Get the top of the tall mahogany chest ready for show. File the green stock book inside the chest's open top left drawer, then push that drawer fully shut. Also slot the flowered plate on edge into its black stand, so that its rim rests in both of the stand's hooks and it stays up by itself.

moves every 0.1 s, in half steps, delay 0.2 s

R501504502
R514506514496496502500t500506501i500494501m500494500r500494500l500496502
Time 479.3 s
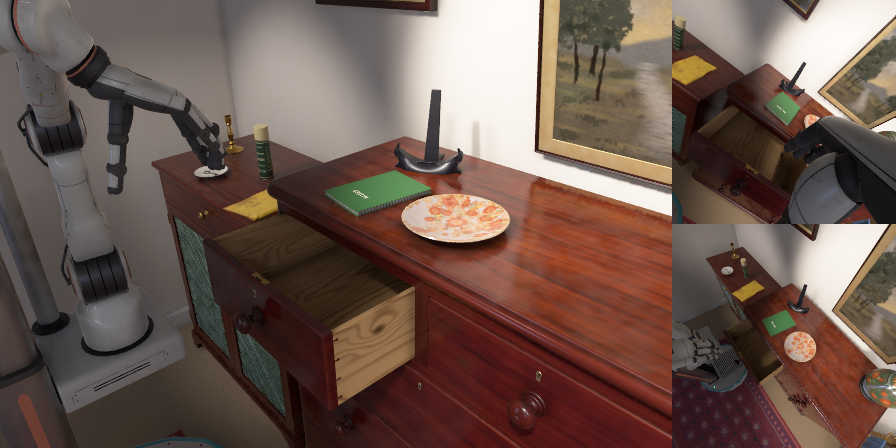C527 R423581463501600500579499561136t521485675i530648677m506649678r482650673l460647646e356575512

R537512533493492503500t500511501i500489501m500488500r500488500l500492504
R560518558487490501500t500511501i500488500m500488500r500488500
R577522572484490498500i500495500m500489500r500490500
R585522582484496493500t500505500i500495500m500495500r500495500l501497502
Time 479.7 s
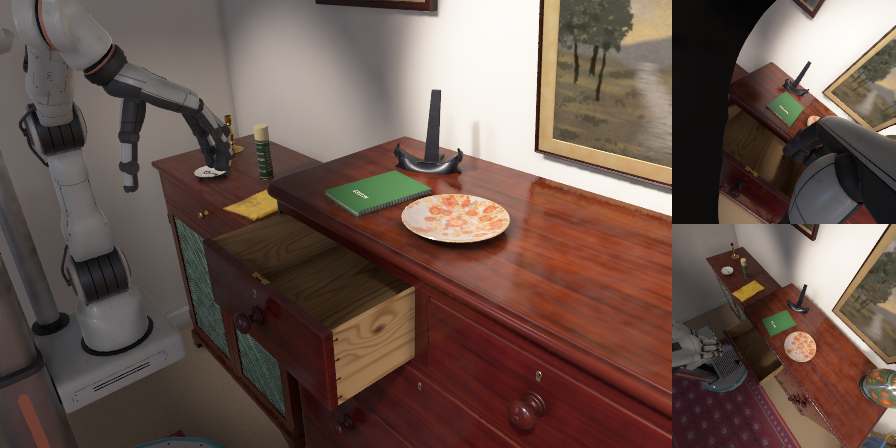C527 R428582467499600496577503564125t521493677i530639678m506640678r482640673l460641649e356575513

R590522584485504491500i500498500m501500500r500497500l501495502
R591522586487508490500t500512501i500492501m500499500
R591524586489510489500t500503500i500499500l500503499
R590524584488510487500t500509501i500496501m500495500l500501500
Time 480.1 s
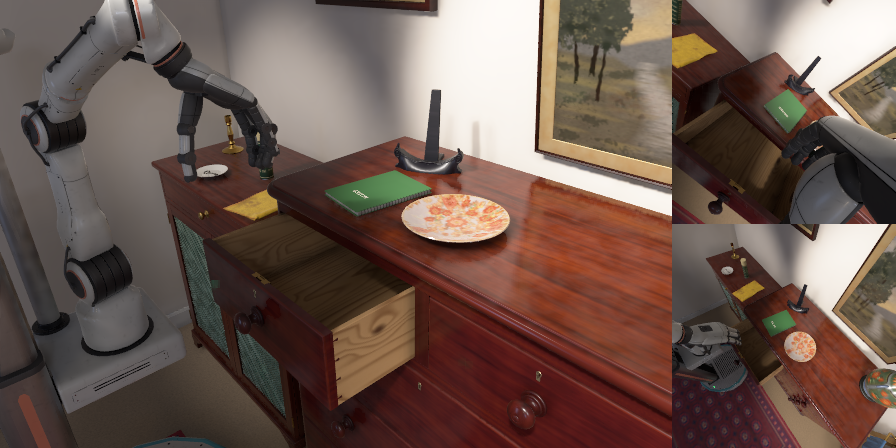C527 R447587483500599484577510563112t521500677i530633678m506634678r482633673l461635651e353575518

R591524586487510488500t500496499i500502499m500499500l500499501
R593524585485508491500
R593524585485506491500t500494499
R592526583483506490500
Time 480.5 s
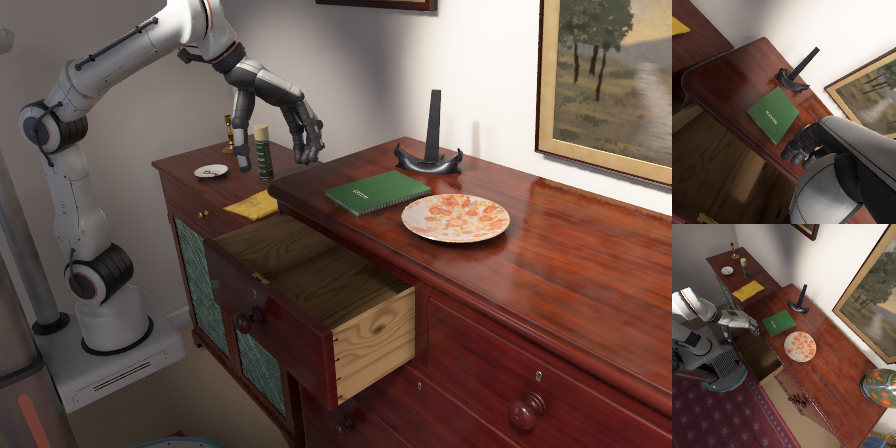C527 R467592501502596474582514556104t521505677i530630678m506631678r482633673l461636652e353575517

R590526584483504490500i500501500
R591528586482504488500
R590530584480504487500
R588530585480504487500
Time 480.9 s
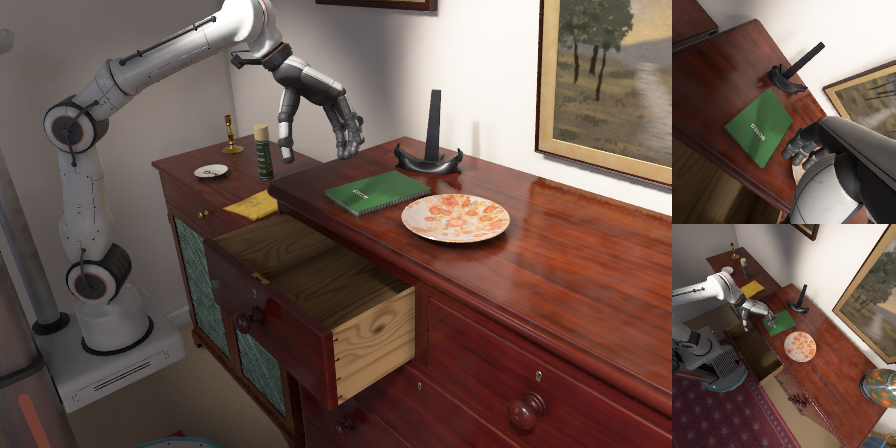C527 R487597519504592461585517549109t521501676i530632678m506632678r482633673l461635652e365576517

R590532584481502486500
R589536581483502485500
R588538579485502484500
R583542576485500484500
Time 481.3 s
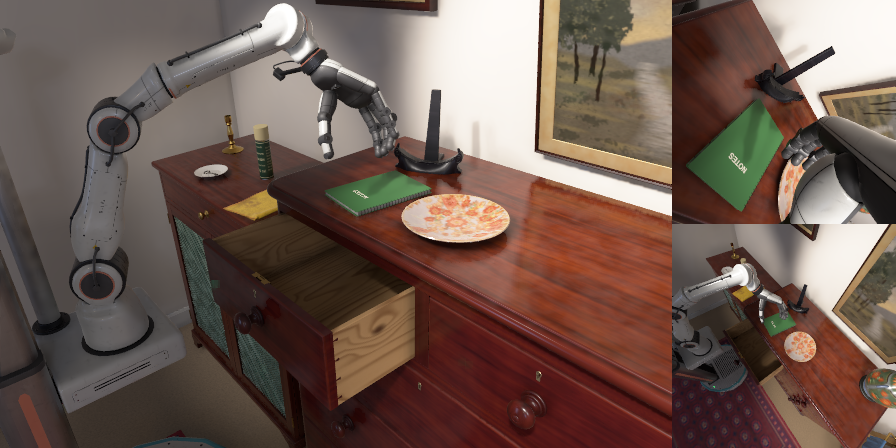C527 R508603536509585447589517543110t521501676i530632678m506632678r482633673l461635652e381580524

R576546571488500486500
R559546556489500489500
R540544534491500495500
R519532516
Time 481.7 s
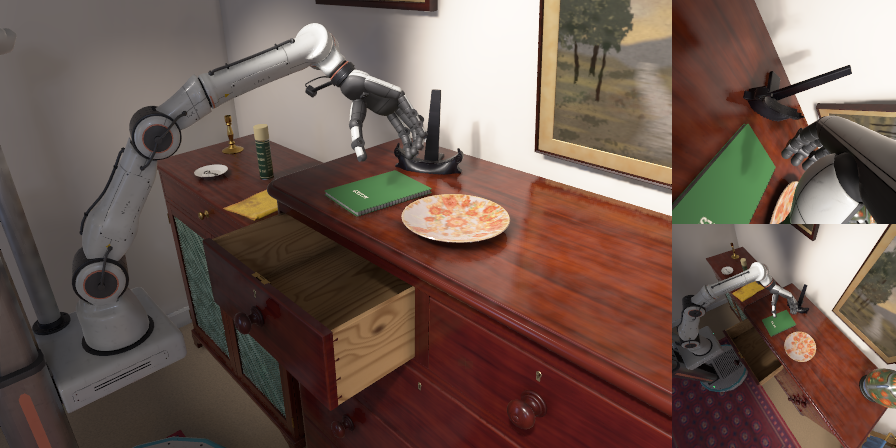C527 R526612552515578439591514540110t521501676i530632678m506632678r482633673l461635652e396588535

R505514502
hold
hold
hold
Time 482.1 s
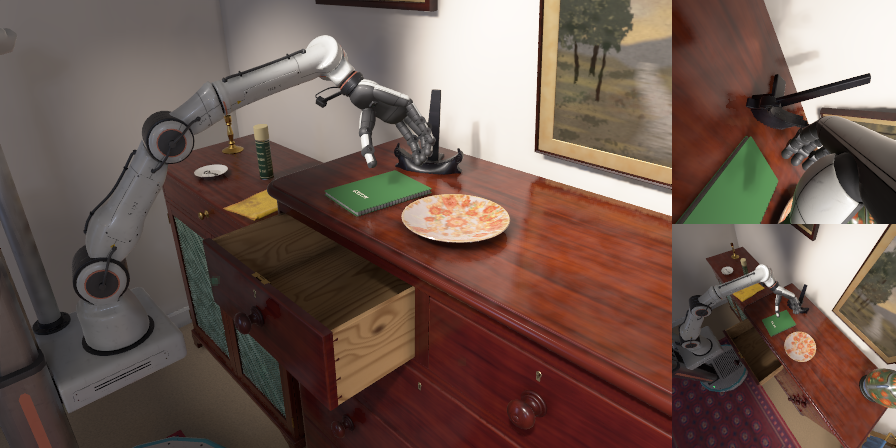C527 R530617555516575436591514539110t521501676i530632678m506632678r482633673l461635652e401592539

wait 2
R497502497
hold
R497502497
hold
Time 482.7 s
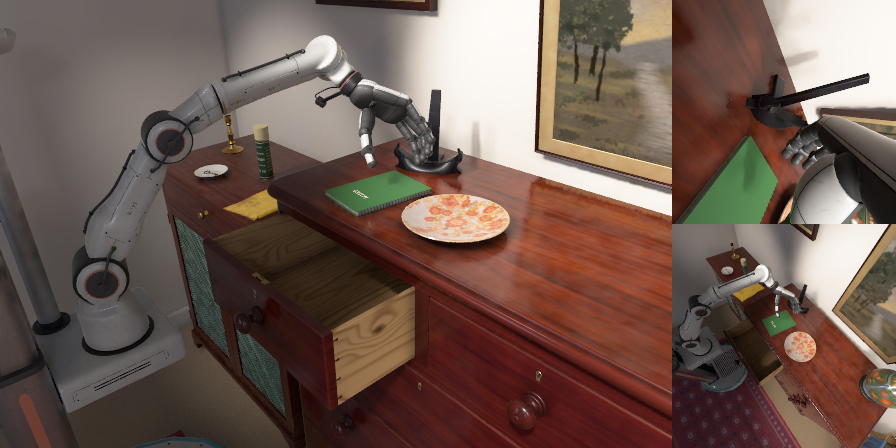C527 R530617555516576437591514539110t521501676i530632678m506632678r482633673l461635652e401592539

hold
R495524504499500498500
R495546509
R492548507
R487538501
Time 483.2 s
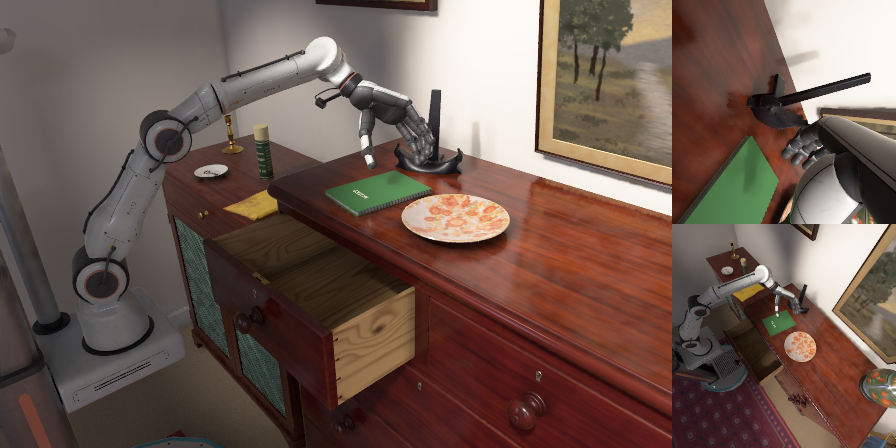C527 R530619555516575436591513539110t521501676i530632678m506632678r482633673l461635652e400591538

R477522492
R471508482
R463504472
R456504466501502502500i501498501
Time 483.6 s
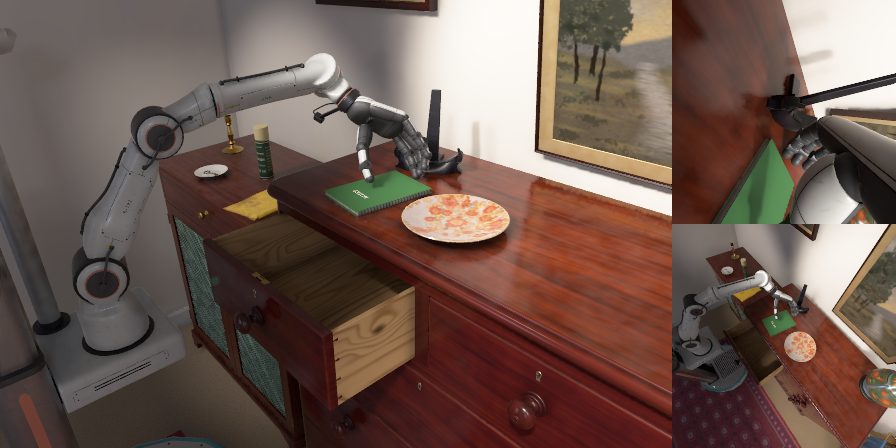C527 R527626556517575436591513539110t521501676i529633678m506632678r482633673l461635652e396588537

R450504462i501496501
R447504461i501494501
R449504458i502493501
R449504458i502493501
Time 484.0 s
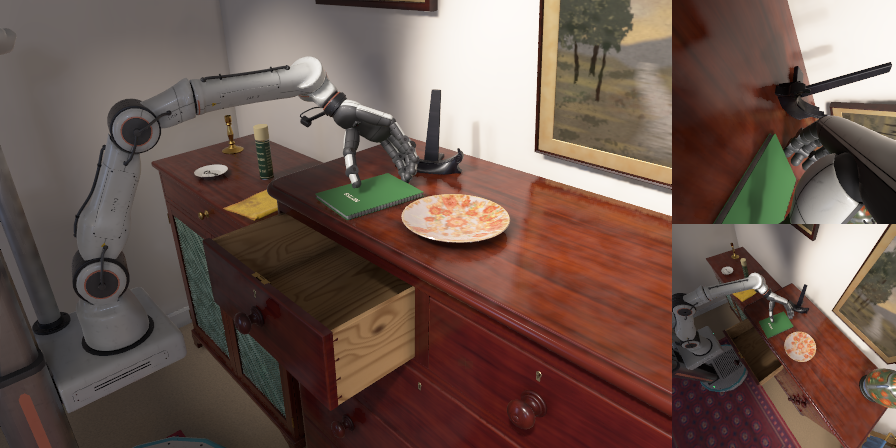C527 R519627550517575437591512539112t521501676i529636677m506632678r482633673l461635652e385582532

R449504460i502494501
R450504462i501494501
R459504467i501494501
R468504474
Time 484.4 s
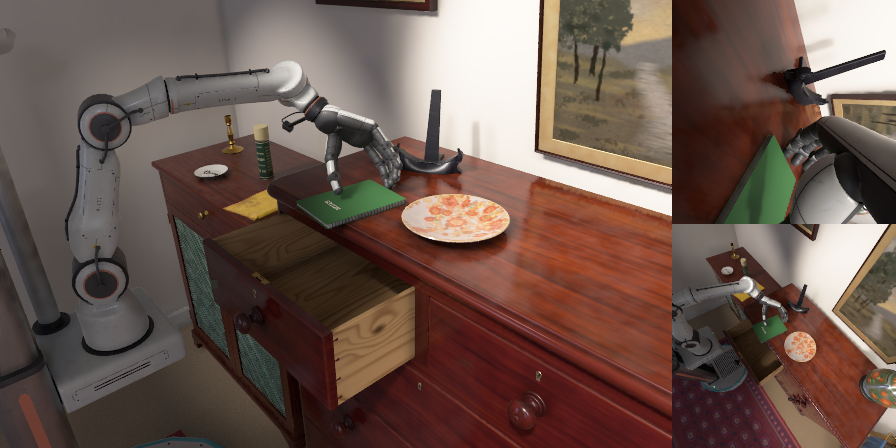C527 R508627541518575437591511539110t521501676i530634678m506632678r482633673l461635652e373578525

R483504485
hold
hold
hold
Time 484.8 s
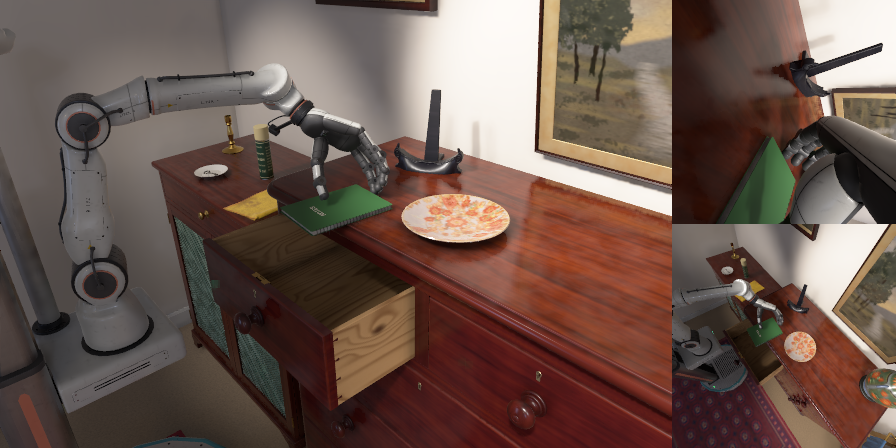C527 R501626536518575437591511539109t521501676i530631678m506632678r482633673l461635652e366576522

R506480500496494495500t500504500m500497500r500497500
R511456500492486486500t500510500i500493500m500492500r500492500l500495502
R512446497487476477500t500513500i499503499m500488500r500488500l500492503
R509456490481470473500t500513500m500488500r500488500l500492503
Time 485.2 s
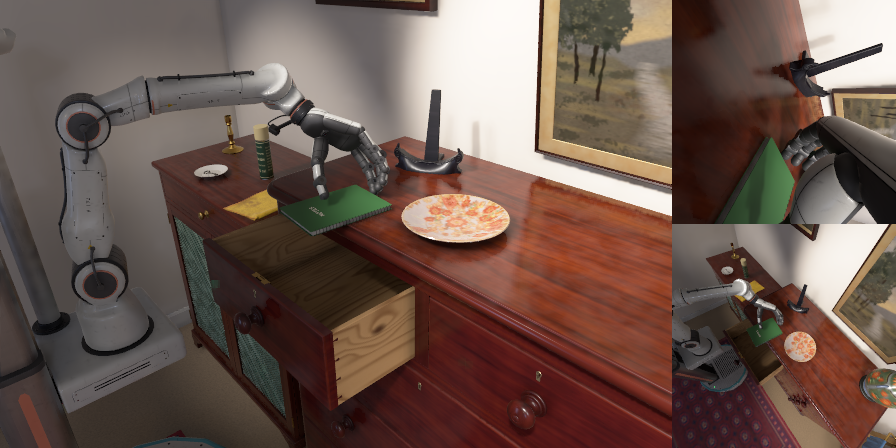C527 R502625536520574436591511540107t521502676i530628679m506631678r482632673l461635652e365576522

R505470485476466473500t500512500m500488500r500488500l500490501
R501482482473464476500t500511500m500488500r500488500l500488500
R497492482471464477500t500510500m500488500r500488500l500490499
R494498479471464477500t500509500m500489500r500489500l500490500
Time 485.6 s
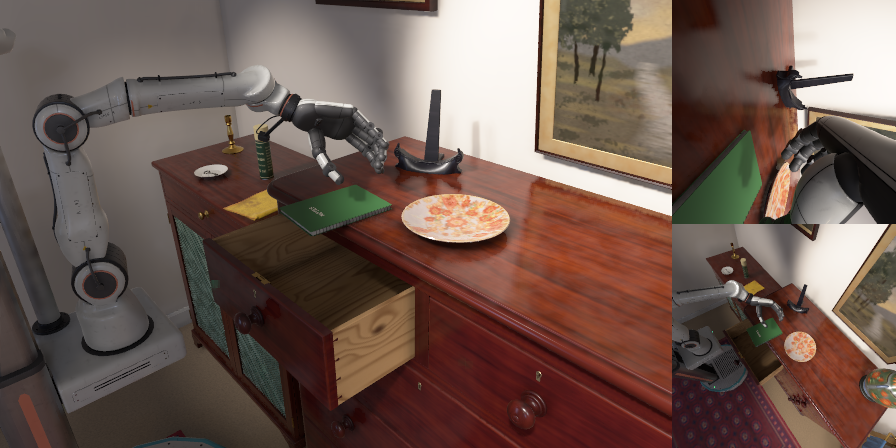C527 R506614534546559434582501558085t522517676i530631678m506616678r482617673l461624656e355575518

R490500480473464481500t500508500m500495500r500495500l500489500
R489502479471464482500t500498500i500497501m499500500r500506500l500501500
R490502476469464482500t500505499i500490501m500498499r500506500l500504500
R490504476470464484500t500501500i500494500m500498500r500496500l500497500
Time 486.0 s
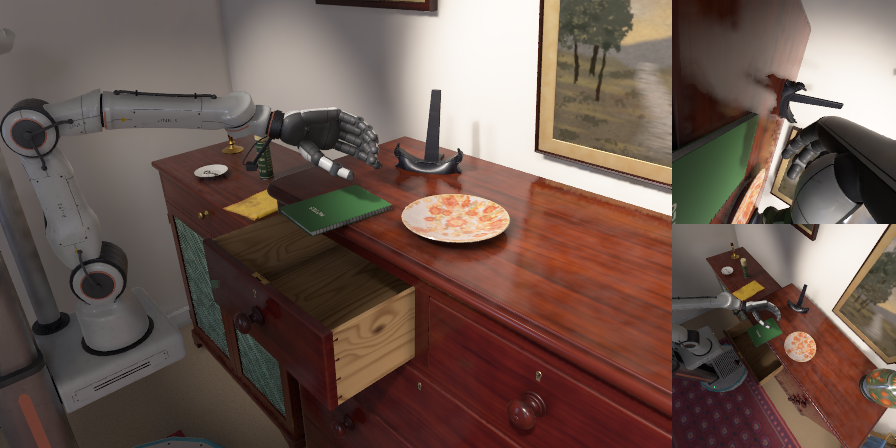C527 R506611531572535440563504578066t522529676i530631678m506603678r482604673l461609655e342576514

R488506475468464485500i500492499r500495500l500495500
R486510476467466488500t500500501i500490500r500495500l500495500
R488510475466466490500i500488500r500498500l500498500
R487506473464468491500t500501500i500488500r500498500l500498500
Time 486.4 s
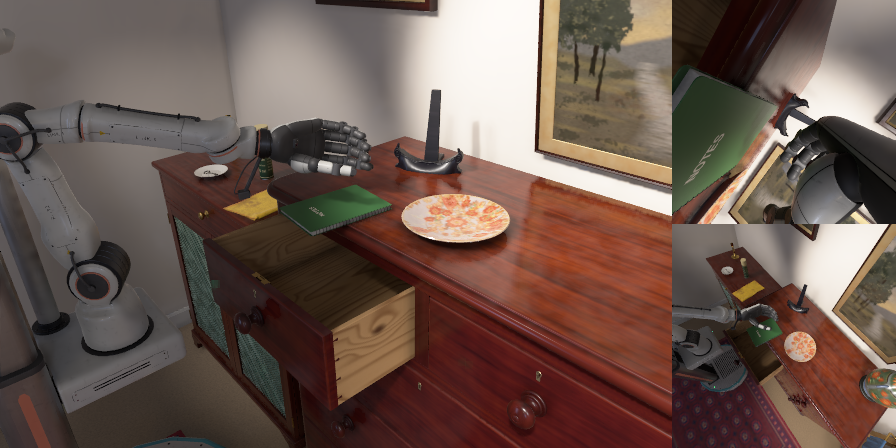C527 R504609526590511457541518590060t522531676i529623678m506601678r482604673l461607655e333577515

R487506473462470492500i500488500
R486504471462470492500t500504499i500499500m500499500
R485504469461470494500t501514497i500497499m500496499
R485502469461470494500t500499500i500496500m500501500
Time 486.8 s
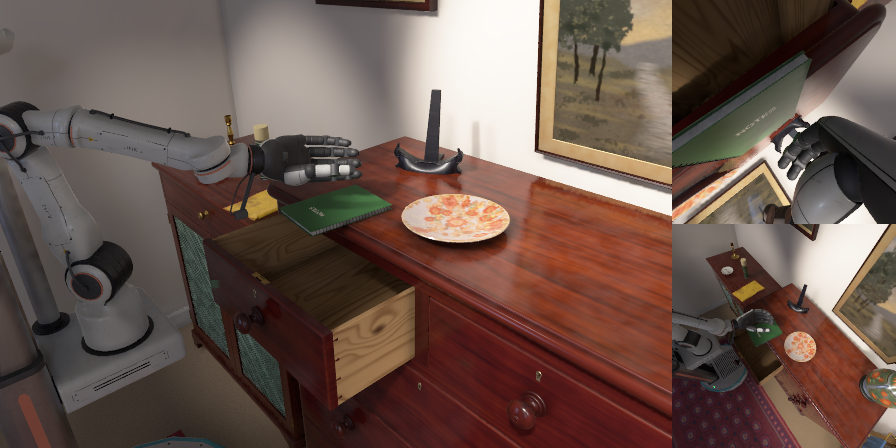C527 R501609522598495481519541589051t522532677i529607678m506601678r482602673l461605655e331578520

R486500471460472492500t500502500i500494500m500499500
R484502470458472493500t499492502m500502501
R484500470458472493500m500501500
R481500469460472492500
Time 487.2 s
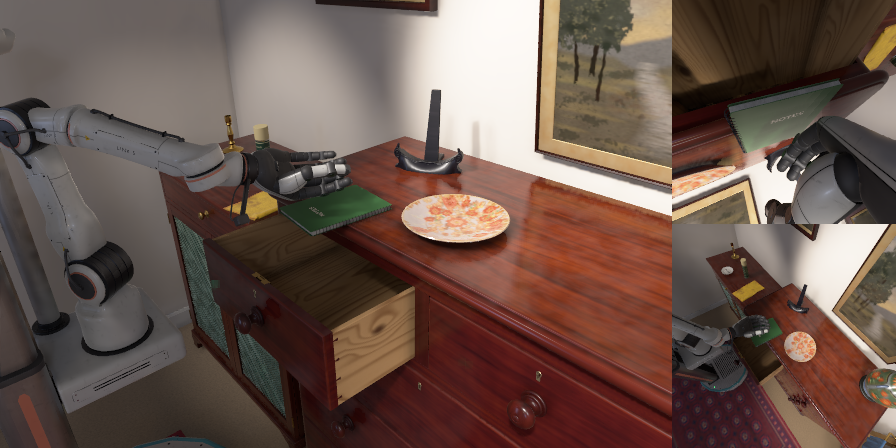C527 R497609517599488508502566575044t522536676i529602678m506600678r482602673l461605655e336577523

R479502470460474492500
R479502470459474491500
R475502469459474489500
R472504468459472489500
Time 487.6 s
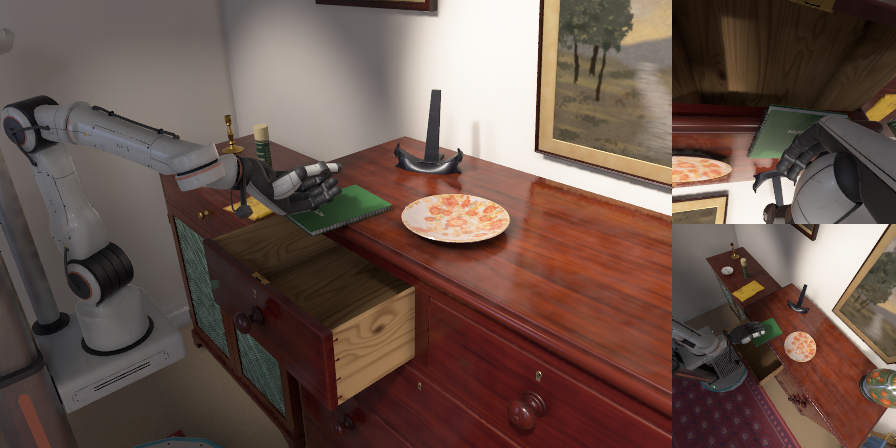C527 R492610512594489533492586550048t521532677i529601678m506601678r482602673l461605655e340576524

R466504469459472491500
R460508466459474491500
R449518465458474491500
R441530466460472492500
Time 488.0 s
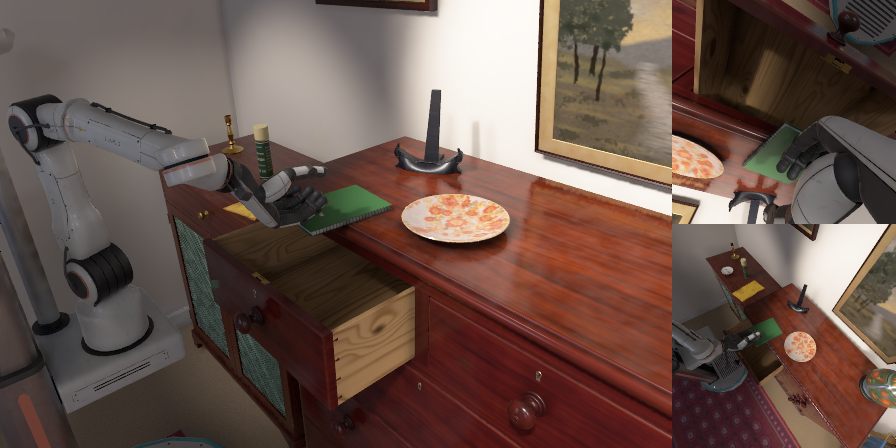C527 R484611506583497555491598519048t521532677i529601678m506601678r482602673l461605655e343576524

R441552472471476499500
R451570481483480507500
R474568493493486509500
R496556502501490508500
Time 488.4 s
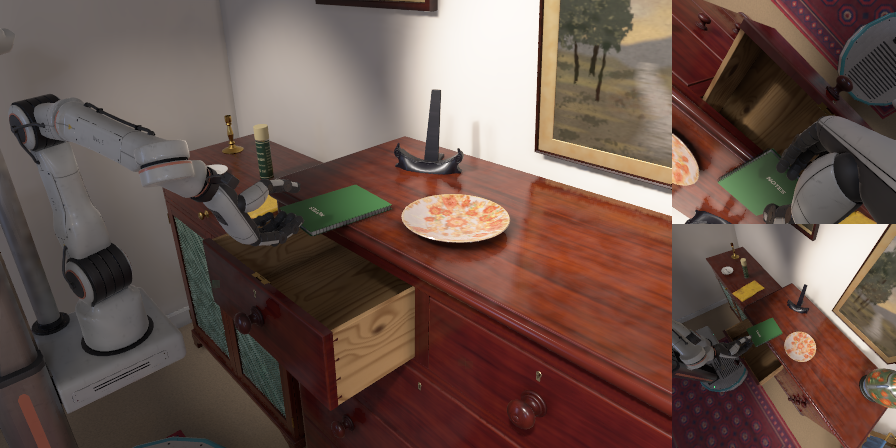C527 R470620499571512570494599489048t521532677i529601678m506601678r482602673l461605655e342576526

R504532505
R503512503
R501500502498500501500
hold
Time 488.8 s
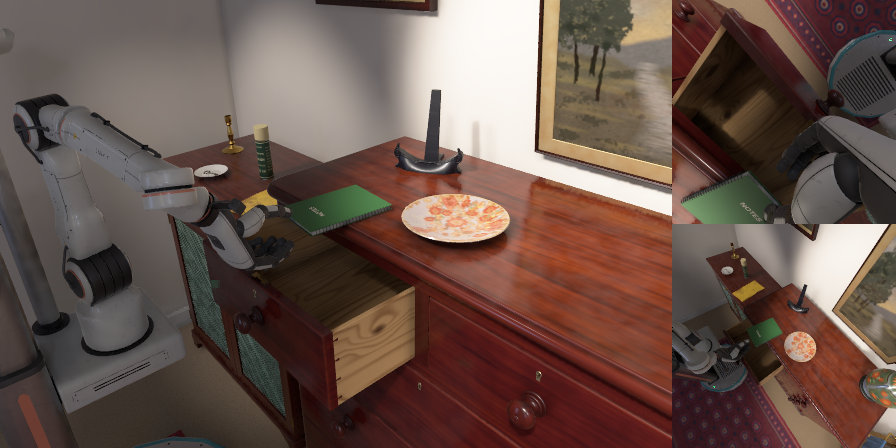C527 R466632499564516575490599487048t521532677i529601678m506601678r482602673l461605655e346576523

R503502503500500500500t500504500i500498500m500497500r500497500l500497500
R515504516503500497500t500506500i500492500m500492500r500491500l500492500
R528506527507500495500t500506500i500490500m500495500r500495500l500495500
R535508533510500494500t500505500i500495500m500495500r500495500l500495500
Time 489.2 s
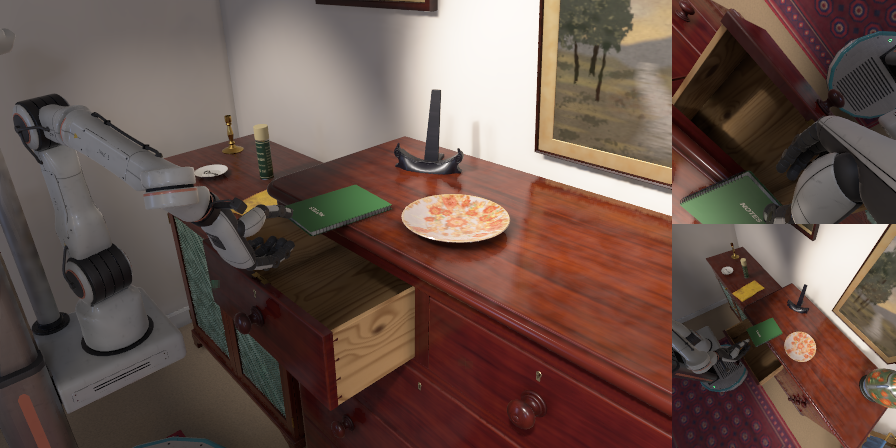C527 R467631499564517575489599487046t521533677i529601678m506601678r482601673l461604655e346575523

R535508533510500492500t500501500i501500500m500499500r500497500l500496500
R534508536510500492500t500507498i500498499m500497499
R531508535510502494500t500502500i500498500m500498500r500498500
R530508531509502494500t500506499i500497500m500499500
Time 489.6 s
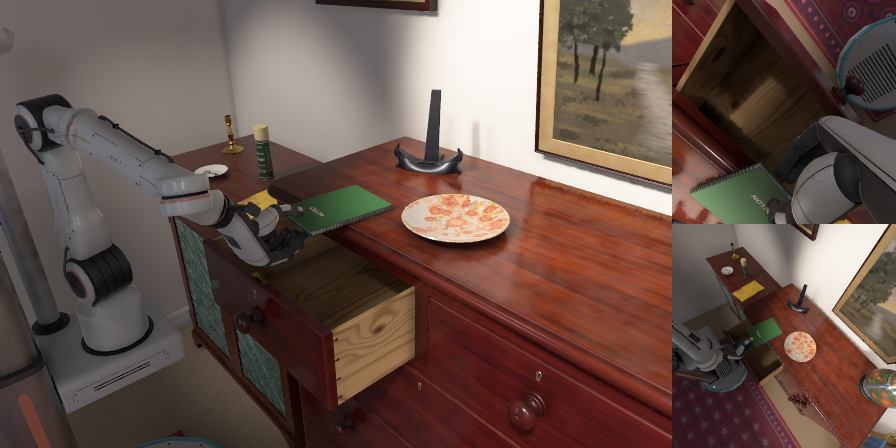C527 R474632506564509576494600493033t521539677i530593678m506594678r482594673l460597655e348575521

R525506524507500495500t501511497i500495499m500498499
R514504514503500497500t500499500i500500501m500499500
Ri500502500
R498502501i500503501
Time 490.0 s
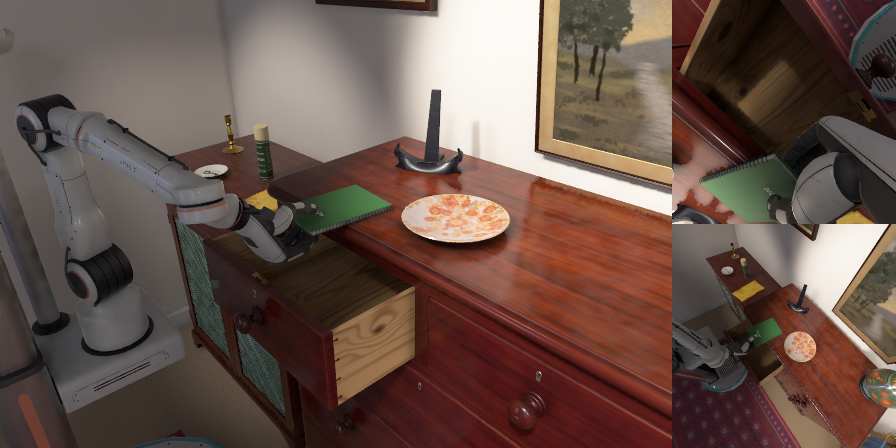C527 R481633513565501576499600499022t522547675i530589677m506592677r482592673l460595655e350575519

Rt500499501i500497500m500498501r500497500l500497500
Rt500504500i500496500m500496500r500495500l500494500
Rt500504500i500494500m500495500r500495500
Rt500504500i500495500m500495500r500495500l501494500
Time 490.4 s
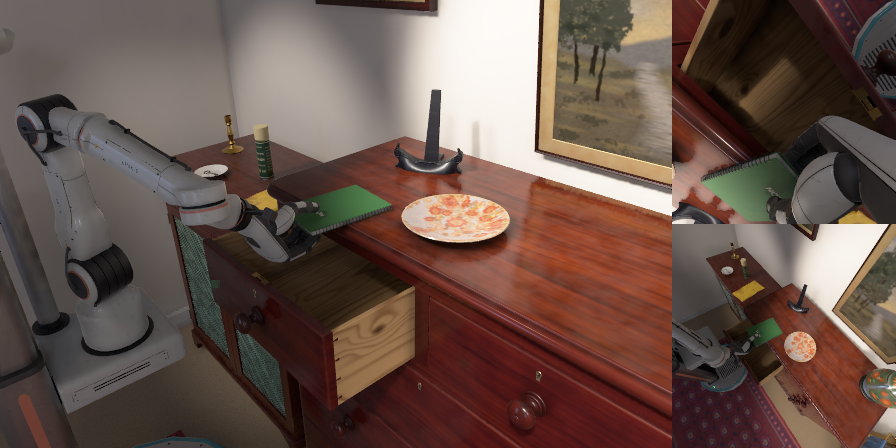C527 R481633513565501576499600499025t521543677i530589678m506590678r482590673l460593655e350575519

Rt500503500i500495500m500495500r500495500l501494500
Rt500503500i500494500m500495500r500495500l500494500
Rt500504500i500495500m500495500r500495500l500495500
Rt500504500i500499500m500495500r500495500l500495500
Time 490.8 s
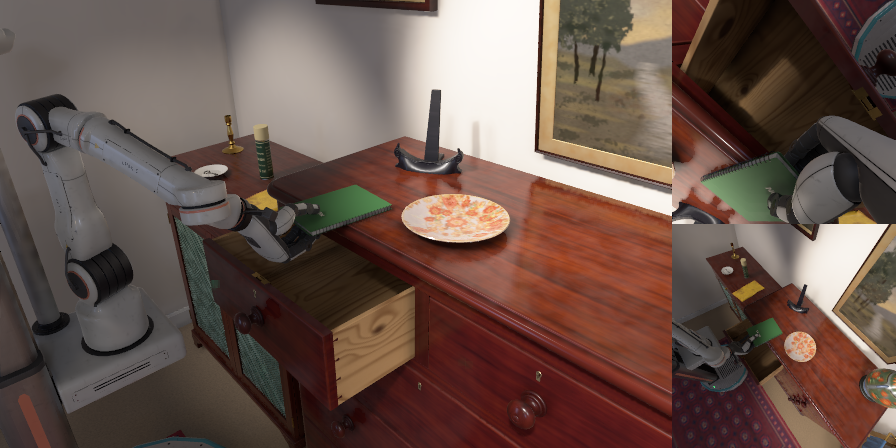C527 R481633513565501576499600499015t522547676i530583678m506585678r482584673l461586655e350575519

Rt499500500i500498499m500499500r500499500l500495500
Rt501509497i500493497m500498498r500497499
Rt502519493i499488496m500496497r500496498l501498499
Rt503526490i499486495m500494497l501498499
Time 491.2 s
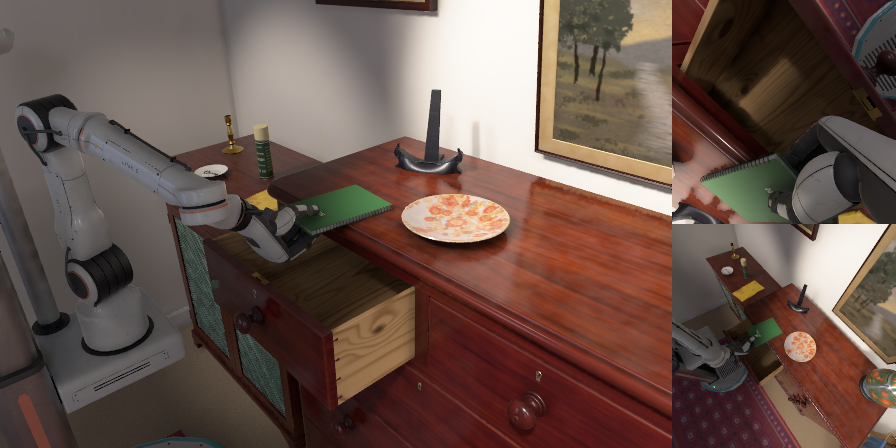C527 R481633513565501576499600499011t522549677i530581678m506581679r482581673l461580655e350575519

Rt502525491
Ri499486495l500499500
Rm501494498
hold
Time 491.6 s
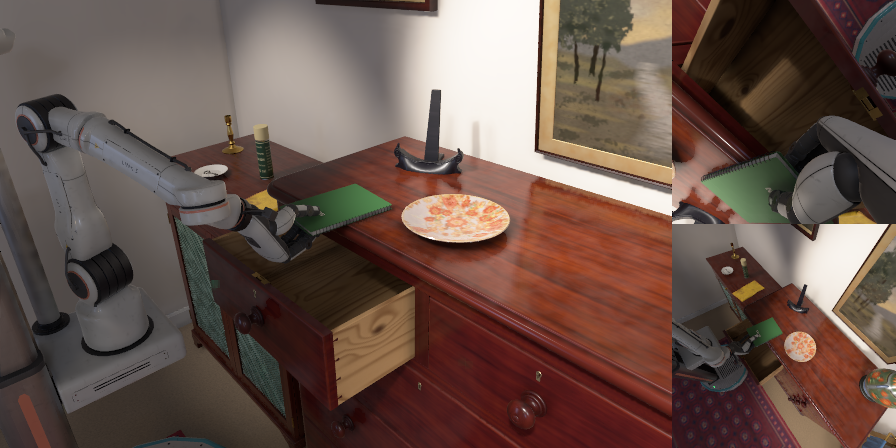C527 R481633513565501576500600499007t522551676i530579678m506580678r482580673l460579655e350575519

Rl501498499
hold
hold
R499502503
R500500504
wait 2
R500502500
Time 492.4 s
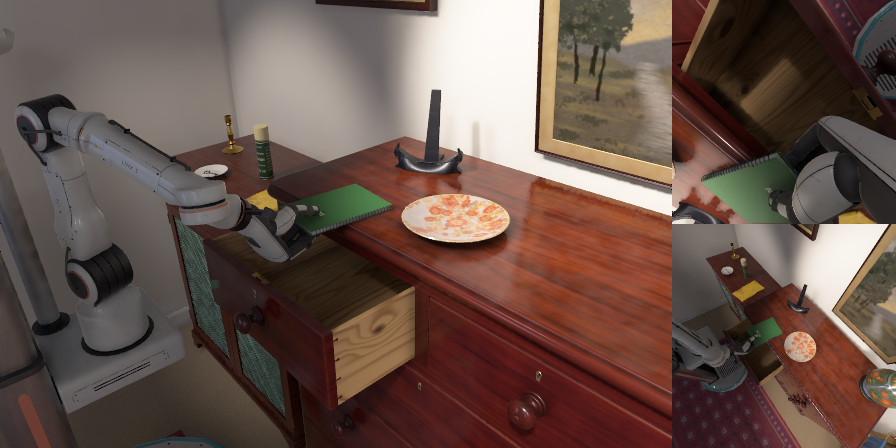C527 R481633513565501576500600499007t522551676i530579678m506580678r482580673l461579655e349575520

hold
R496488500
R490464497
R477442490498500505500
R459428480492498512500
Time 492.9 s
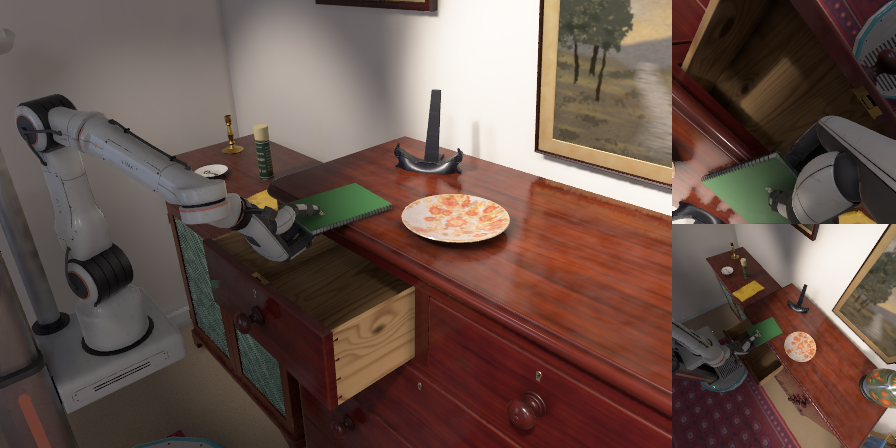C527 R481632513565501576500600499007t522551676i530579678m506580678r482579673l461579655e349575520

R443428471488498518500
R432442465484498524500
R427452463480498525500
R426454461478498526500
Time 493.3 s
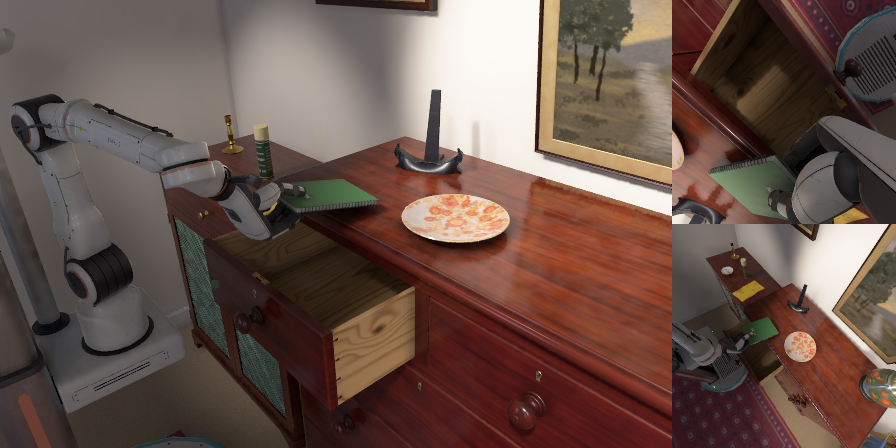C527 R472618509564511576490599493007t522550676i530579678m506579677r482578672l461577654e344576523

R432460465478498526500
R442474469481498527500
R461496483481498527500
R487526499481498527500
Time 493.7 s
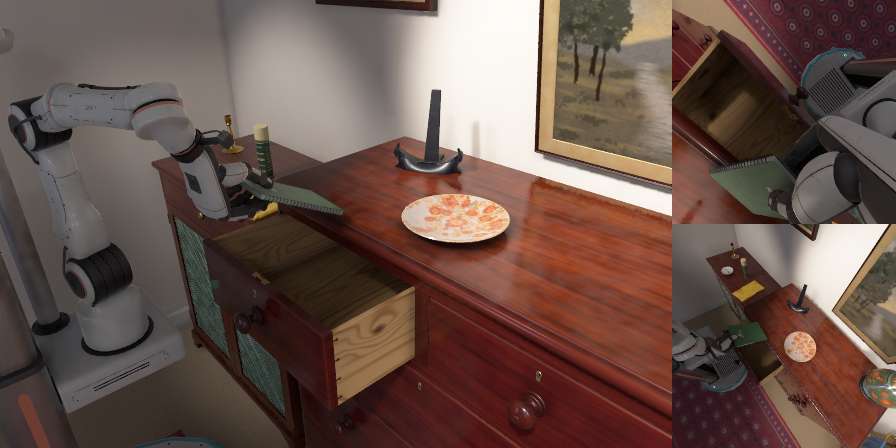C527 R456609501560537571470593477007t522550676i530579678m506579677r482578672l461577654e342576526

R510552513481496527500
R528574525480498525500
R540584534483498522500
R545586536487500516500
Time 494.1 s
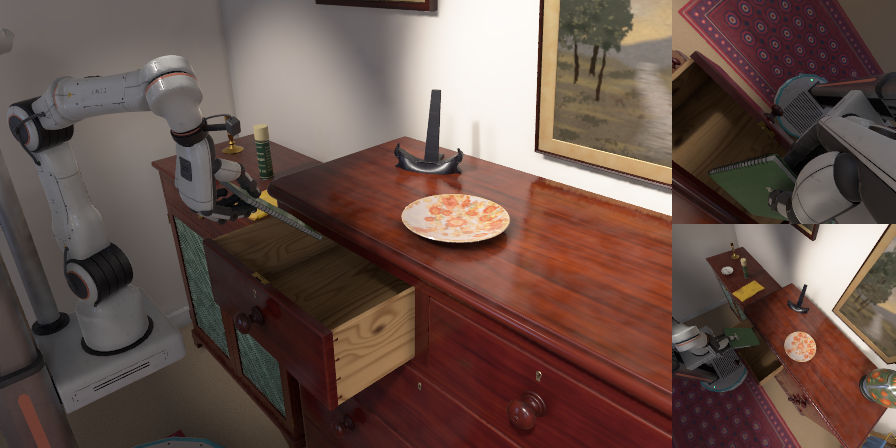C527 R452617500547562563449577462007t522550676i530579678m506579677r482578672l461577654e346575521

R548584539491500510500
R550580542495500504500t500525491m500496498
R549576541
R548574539
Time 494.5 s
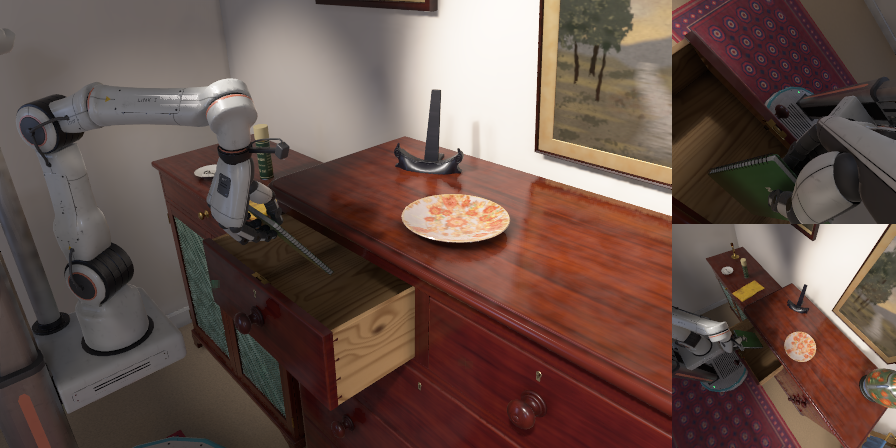C527 R461634507539572557442567455007t522550676i530579678m506579677r482578672l461577654e352575517

R542562535
R533548528
R522530517
hold
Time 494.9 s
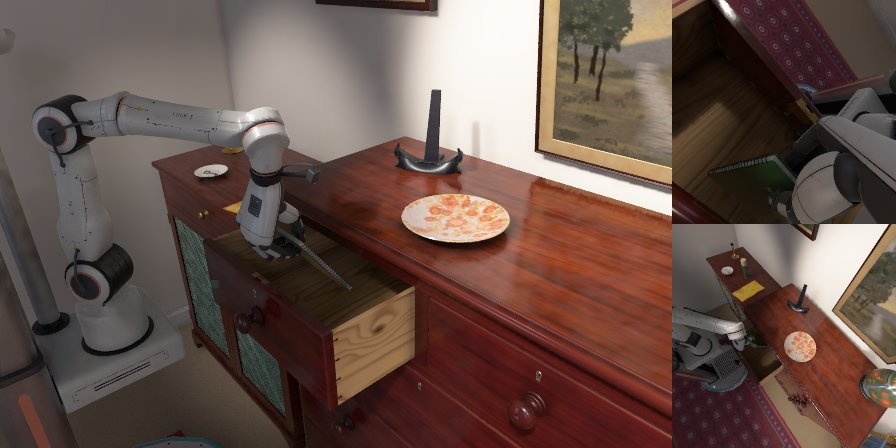C527 R471650515538573557441566454007t522551676i530579678m506579677r482578672l461577654e361575516

R500502500
hold
hold
R501518502t500521493i499488496m500497499r501499500l500501500
